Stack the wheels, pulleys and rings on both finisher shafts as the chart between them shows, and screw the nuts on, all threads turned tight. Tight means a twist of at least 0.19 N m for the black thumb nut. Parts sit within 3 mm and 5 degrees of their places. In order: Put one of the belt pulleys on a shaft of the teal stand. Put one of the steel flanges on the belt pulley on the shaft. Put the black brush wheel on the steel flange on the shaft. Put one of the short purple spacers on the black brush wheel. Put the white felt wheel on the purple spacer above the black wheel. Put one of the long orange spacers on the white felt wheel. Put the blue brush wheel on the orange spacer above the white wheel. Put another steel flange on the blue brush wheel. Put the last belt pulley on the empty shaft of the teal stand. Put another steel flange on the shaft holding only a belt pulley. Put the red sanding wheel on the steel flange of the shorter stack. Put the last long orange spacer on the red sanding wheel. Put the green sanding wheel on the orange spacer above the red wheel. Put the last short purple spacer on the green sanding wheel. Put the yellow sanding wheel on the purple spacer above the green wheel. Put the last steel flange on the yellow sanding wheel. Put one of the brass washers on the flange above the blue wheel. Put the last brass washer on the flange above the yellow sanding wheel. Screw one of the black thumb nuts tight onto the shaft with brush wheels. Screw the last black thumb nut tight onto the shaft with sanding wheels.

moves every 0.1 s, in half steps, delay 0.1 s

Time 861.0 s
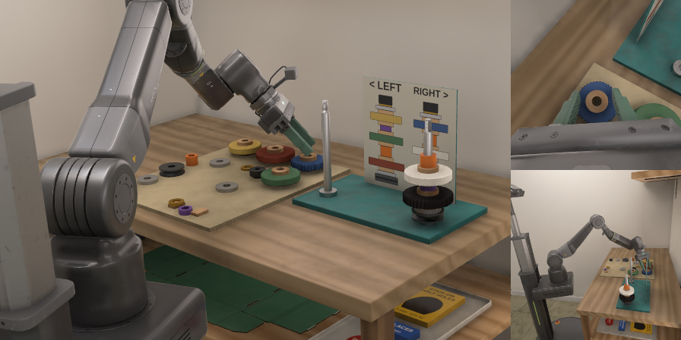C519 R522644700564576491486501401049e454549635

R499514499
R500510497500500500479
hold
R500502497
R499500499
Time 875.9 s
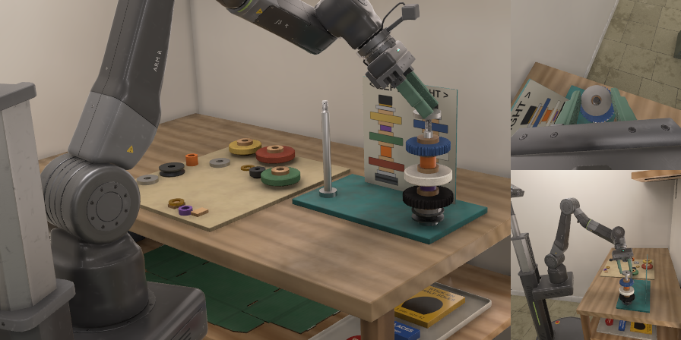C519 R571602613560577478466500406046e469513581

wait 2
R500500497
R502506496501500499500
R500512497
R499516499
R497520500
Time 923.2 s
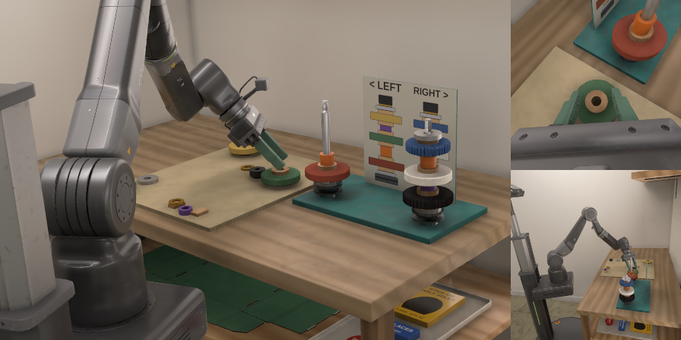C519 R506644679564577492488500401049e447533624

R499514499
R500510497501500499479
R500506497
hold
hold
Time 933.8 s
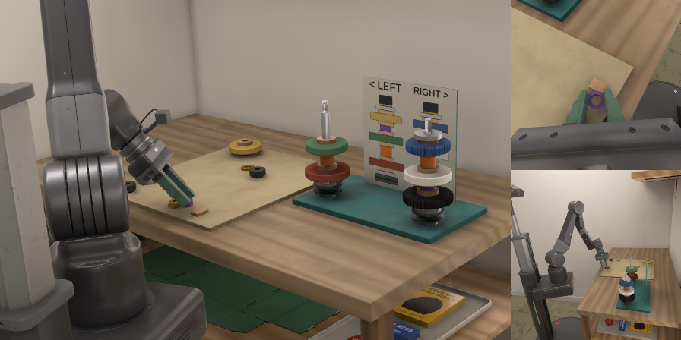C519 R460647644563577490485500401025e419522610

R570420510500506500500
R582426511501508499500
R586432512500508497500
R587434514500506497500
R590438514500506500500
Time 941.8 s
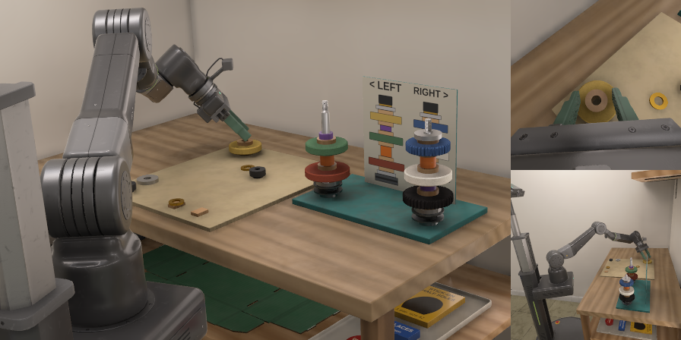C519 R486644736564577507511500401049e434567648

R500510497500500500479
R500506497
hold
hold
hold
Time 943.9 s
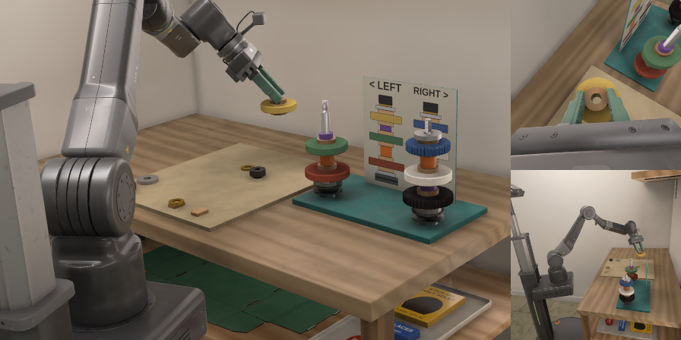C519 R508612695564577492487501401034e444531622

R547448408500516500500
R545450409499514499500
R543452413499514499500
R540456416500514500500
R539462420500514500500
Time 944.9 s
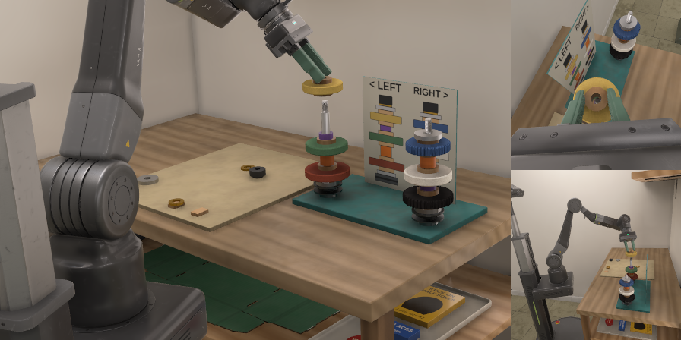C519 R528595656560577477464500407034e451514596

hold
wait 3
R497500500
hold
hold
R499498499
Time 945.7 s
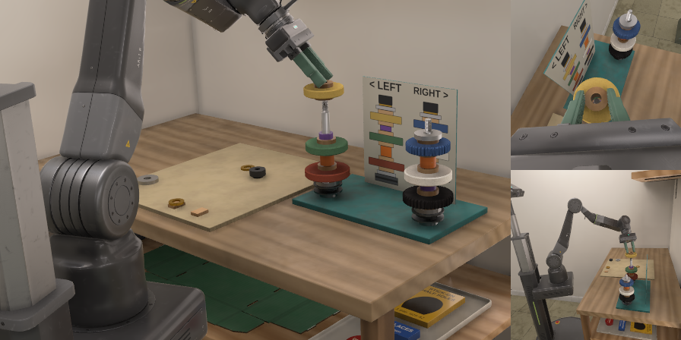C519 R528596656560576477464500407034e451515597

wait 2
R501502499
R503506497
R501512499
R499516499
R499522499
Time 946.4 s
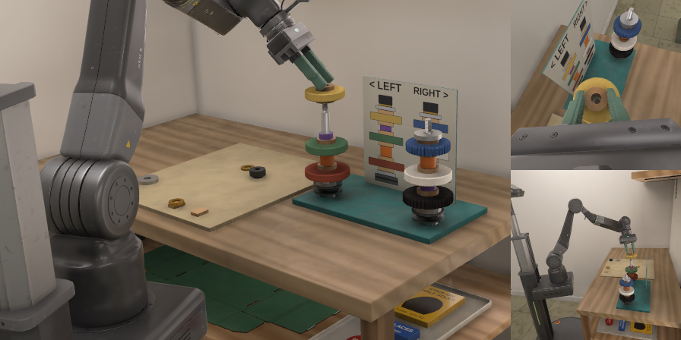C519 R529598656560576477464500407034e451515597

R499524499
R499526499
R497526497501500501500
R499532499
R500534497
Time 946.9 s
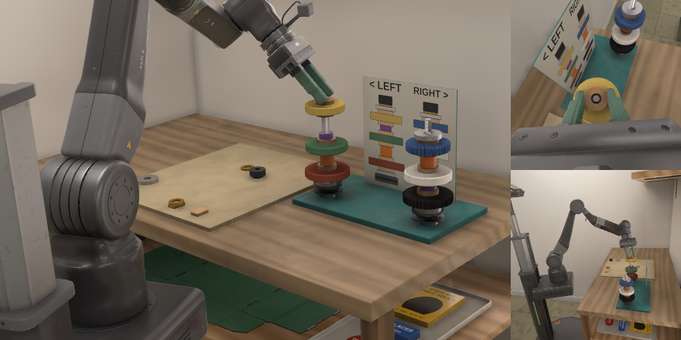C519 R529605656560577477464500407034e452517600

R499530499
R499522499
R499516499
R499514499500500500514
R499508499
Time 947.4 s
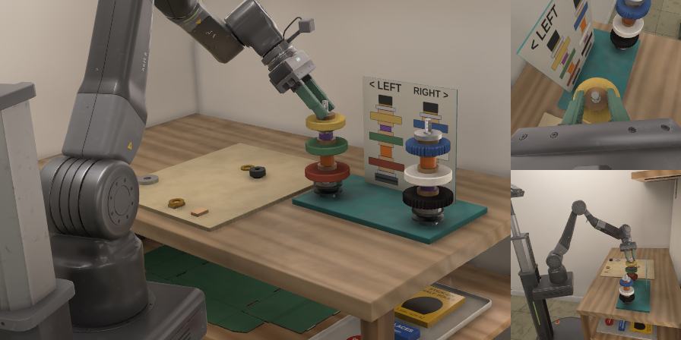C519 R529612656560577477464500407034e454519602

R499504499
hold
hold
hold
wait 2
R484488503
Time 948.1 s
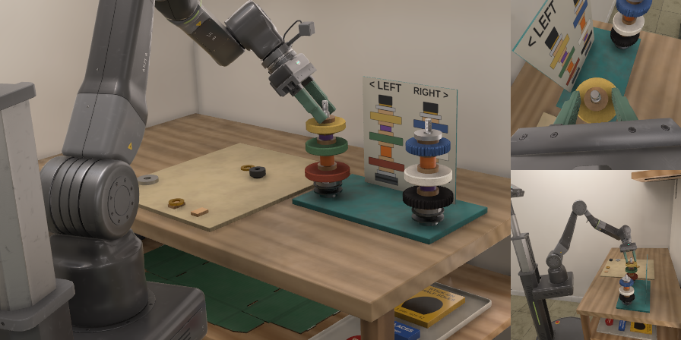C519 R529613656560577477464500407048e454519603

R467478511500498500511
R439476522501494499500
R417486531499490499500
R404500537499484499500
R403514538500480500500
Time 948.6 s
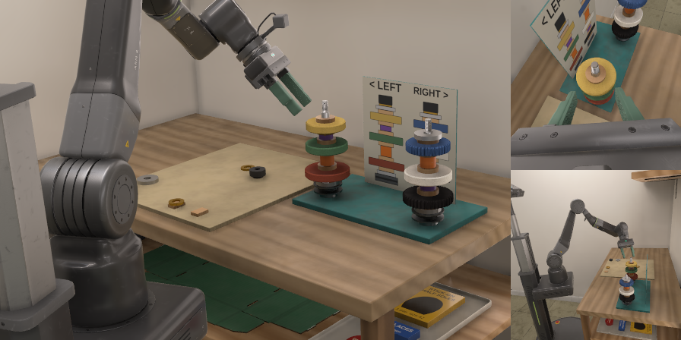C519 R515610661562576480470500405059e448517602

R404522537501478501500
R406530538501478501500
R407534537500478500500
R407538537500478500500
R409538536501478501500
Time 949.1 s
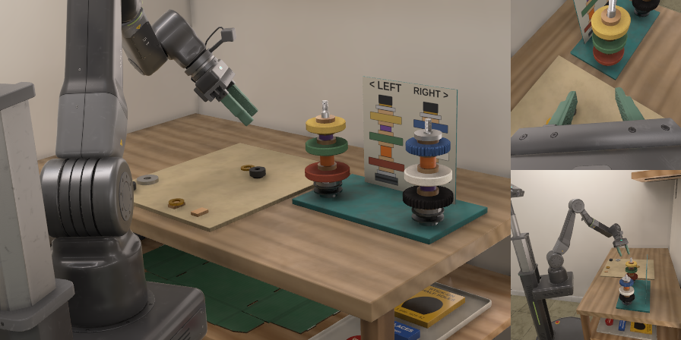C519 R489617672565576493489500401059e436517604

R409538536501476501500
R409538536499476501500
R407538537499476501500
R410538537501478501500
R411536536501478501500
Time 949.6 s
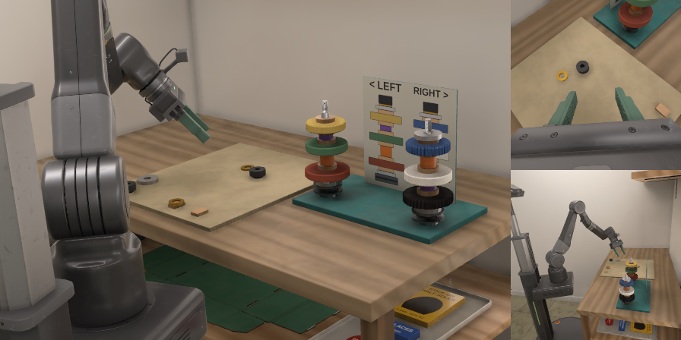C519 R464628682564576507511500401059e425521610

R416538532500478500500
R419538532501478501500
R425540530501480501500
R432540526501482501500
R441542523500484500500
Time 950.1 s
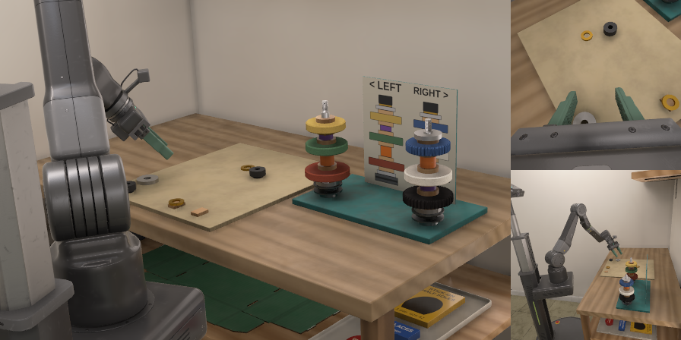C519 R442639691562576519530500405059e414527616

R449544518500488500500
R470542511500492500500
R486534505
R497520500501498501500
hold
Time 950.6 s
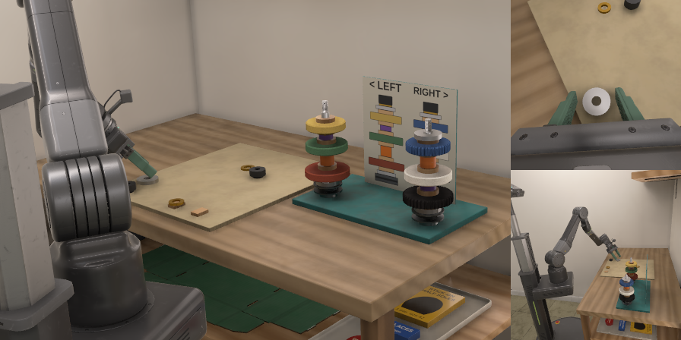C519 R433649695560576524537500407059e407535623

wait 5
R503498497
hold
hold
hold
R500506497
R501512499
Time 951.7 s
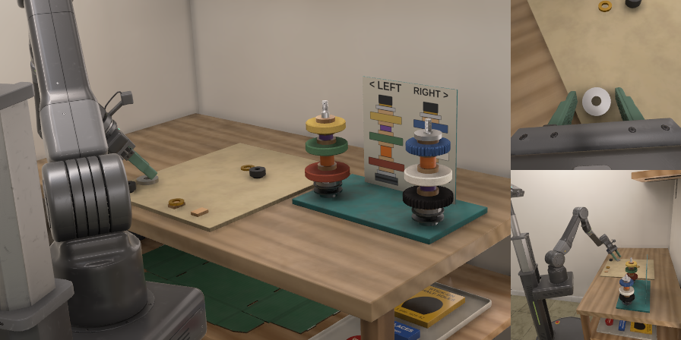C519 R433650695560576524538500407059e407535623

R501514499
R501510499499500501479
hold
R500502497
hold
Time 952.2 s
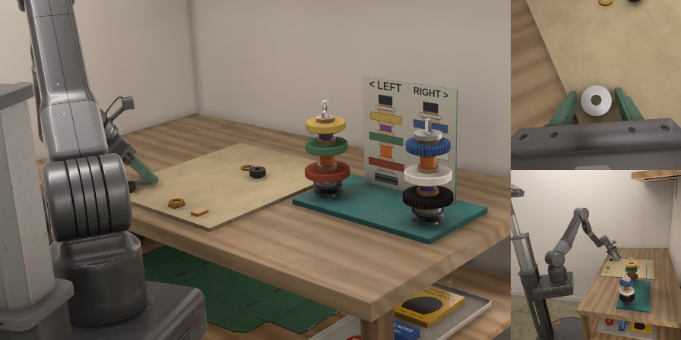C519 R433653695559577524538499407049e407537625

hold
hold
hold
R504480496
R510456494501502501500
R534434484503508500500
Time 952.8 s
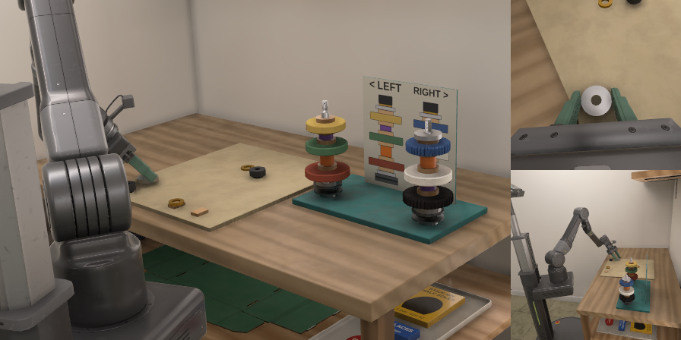C519 R434650695559577524538500407046e407536624

R557424474501514499500
R577426466500518500500
R587434463500518500500
R593444460499520499500
R595448459499522499500
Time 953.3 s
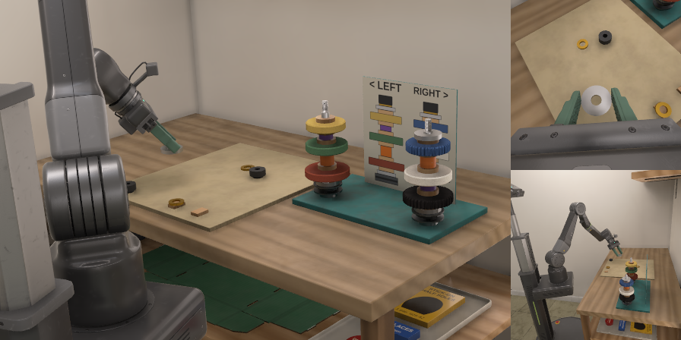C519 R451633688562577516525501403046e417525614

R596450458500522500500
R596450458501522499500
R596452458500522500500
R596454458499522499500
R596452458499522499500
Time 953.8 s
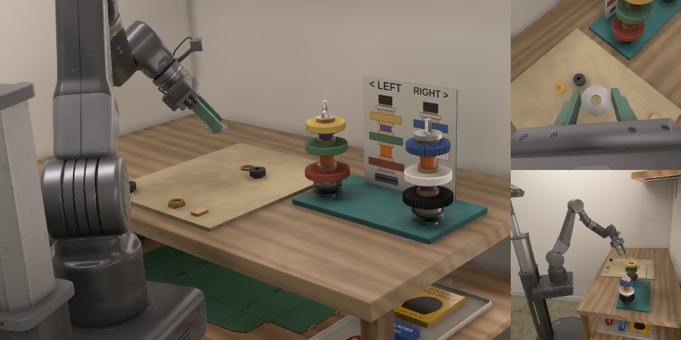C519 R477620677563577503505500400046e429518606

R595452456501522499500
R595452456501522499500
R595454459499522499500
R592456462499520499500
R589458461500520500500
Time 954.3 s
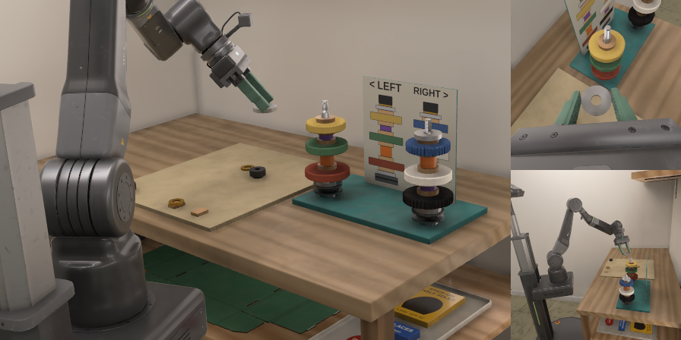C519 R503608667563577490484500401046e440515600

R585460460501520499500
R582466462501518499500
R574474466499516499500
R565482471499516499500
R544500480
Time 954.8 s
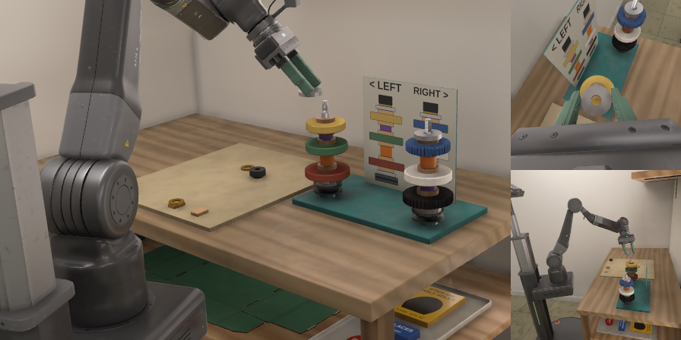C519 R524600657560577479468500405046e449514597

R521514487500506500500
R506512495
hold
hold
hold
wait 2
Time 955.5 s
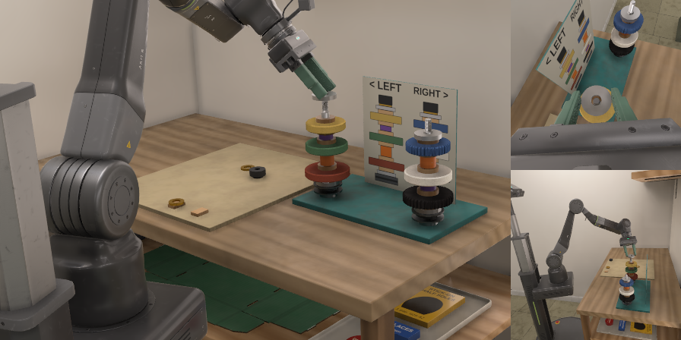C519 R529602655560577477464500407046e452516599

R496498498
hold
R496498498
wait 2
R501502499
R503506497
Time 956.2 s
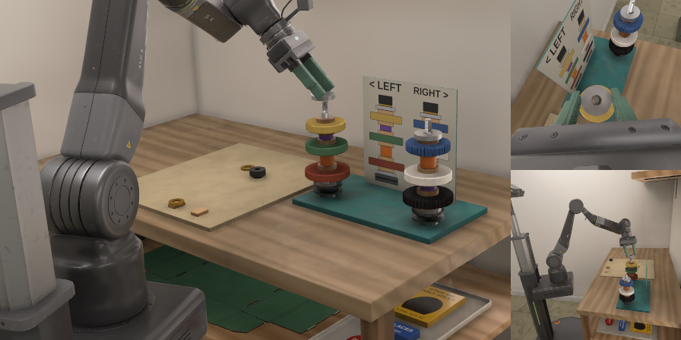C519 R529602655560577477464500407046e452516599

R503512497
R500516497
R499520499501498499500
R499524499
R499524499
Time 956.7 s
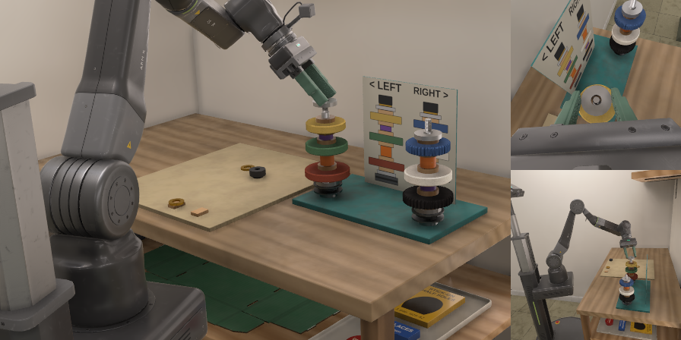C519 R529606655560577477465500406046e453517600

R499524499
R500516497
R500506497500500500511
R499500499
hold
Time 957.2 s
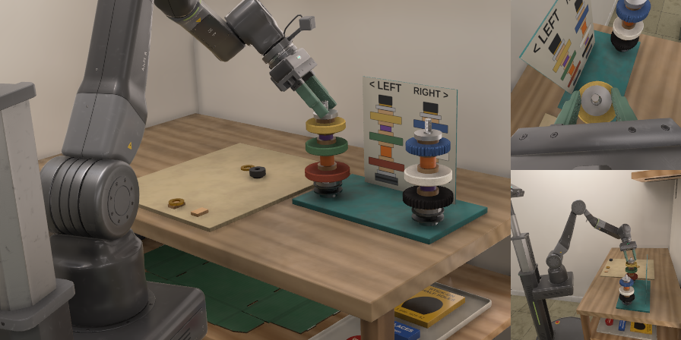C519 R529611655560577478465500406046e454518602

R499500499
hold
hold
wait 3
R483488505500502500500
R465478515500504503485
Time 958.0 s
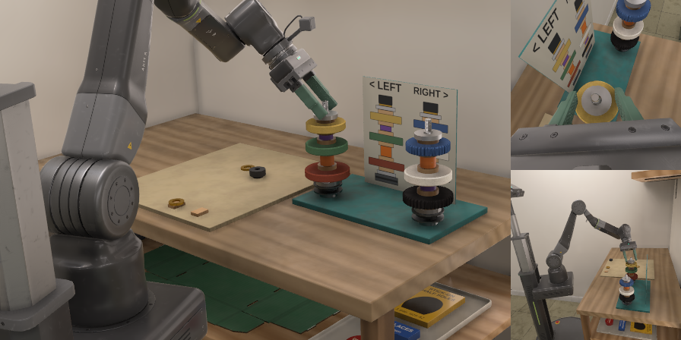C519 R529611655560577477465500406057e454518602

R443484535502510509500
R429500552508518515500
R430520562510526520500
R437534561511528522500
R447546561514528522500
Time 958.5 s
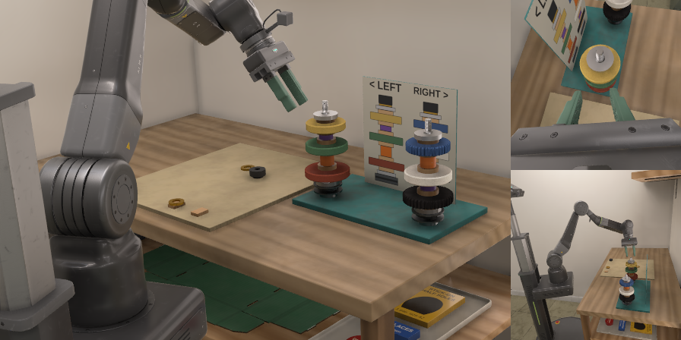C519 R513611668547584473451500413042e450521608

R453548558516528521500
R457550557516528521500
R457550557517528522500
R457550560519528521500
R458550558519528518500
